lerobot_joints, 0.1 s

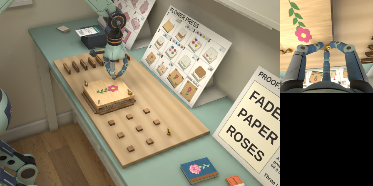R joints -1 35 99 1 39 -60, 502 14 882, 0 1 -100, 49 87 1, 21, tips 0 -18 146, 16 8 147, -16 10 147. Torso joints 283. Base. Camera 161 -1090 1632, 31 75 -59, 93 -36 3
{"j1.pos": -1.2, "j2.pos": 35.2, "j3.pos": 98.7, "j4.pos": 0.8, "j5.pos": 39.0, "j6.pos": -59.8, "grip.pos": 15, "thumb_x.pos": 0.0, "thumb_y.pos": -17.6, "thumb_z.pos": 146.1, "index_x.pos": 16.5, "index_y.pos": 8.0, "index_z.pos": 146.7, "middle_x.pos": -16.0, "middle_y.pos": 10.3, "middle_z.pos": 146.6, "t1.pos": 283.0, "forward.pos": 0.0, "left.pos": 0.0, "turn_left.pos": 0.0}

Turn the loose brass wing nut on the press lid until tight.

{"j1.pos": -1.8, "j2.pos": 34.8, "j3.pos": 99.3, "j4.pos": 0.1, "j5.pos": 38.9, "j6.pos": -29.8, "grip.pos": 14, "thumb_x.pos": 0.0, "thumb_y.pos": -17.1, "thumb_z.pos": 146.1, "index_x.pos": 15.9, "index_y.pos": 9.5, "index_z.pos": 146.8, "middle_x.pos": -15.3, "middle_y.pos": 8.3, "middle_z.pos": 146.5, "t1.pos": 283.0, "forward.pos": 0.1, "left.pos": 0.0, "turn_left.pos": 0.0}
